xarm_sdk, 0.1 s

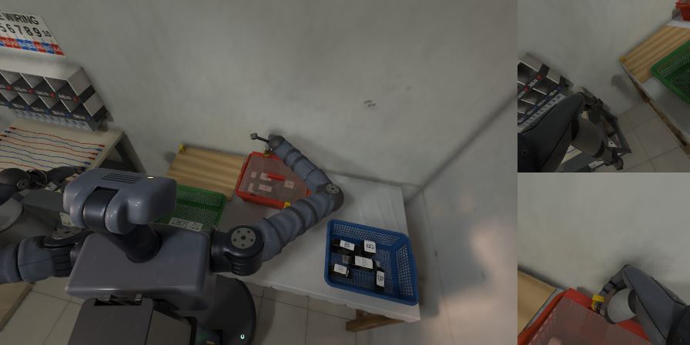R 653 -316 884, 12 22 -97, 97 -25 6, 2, tips 16 33 124, 16 57 125, 6 45 63, -10 43 56, -22 42 50. L 360 411 992, 0 0 -100, -98 20 0, 96, tips 15 12 123, 21 -106 124, 4 -106 125, -13 -107 122, -28 -104 102. Base. Camera -150 -250 1780, 60 -2 -80, -1 -100 2
right.set_servo_cartesian([652.7, -316.2, 884.2, 176.2, -14.2, 76.6])
right.set_gripper_position(22)
right.move_thumb(16.0, 33.3, 123.7)
right.move_index(16.0, 56.7, 124.9)
right.move_middle(6.5, 44.8, 63.1)
right.move_ring(-10.3, 42.8, 56.0)
right.move_little(-22.2, 41.7, 50.5)
left.set_servo_cartesian([359.9, 411.3, 992.0, -179.9, -0.2, -101.7])
left.set_gripper_position(850)
left.move_thumb(15.1, 12.0, 123.1)
left.move_index(21.1, -105.7, 124.2)
left.move_middle(4.0, -106.2, 125.3)
left.move_ring(-12.5, -106.9, 121.5)
left.move_little(-28.1, -104.4, 102.2)
base.move(0.0, 0.0, 0.0)

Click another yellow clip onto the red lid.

right.set_servo_cartesian([652.3, -318.6, 883.5, 175.8, -19.7, 77.2])
right.set_gripper_position(0)
right.move_thumb(15.7, 41.8, 121.4)
right.move_index(17.5, 46.9, 121.1)
right.move_middle(6.4, 44.8, 63.0)
right.move_ring(-10.6, 42.2, 55.6)
right.move_little(-21.9, 41.7, 50.3)
left.set_servo_cartesian([359.9, 411.4, 992.0, -179.9, -0.2, -101.7])
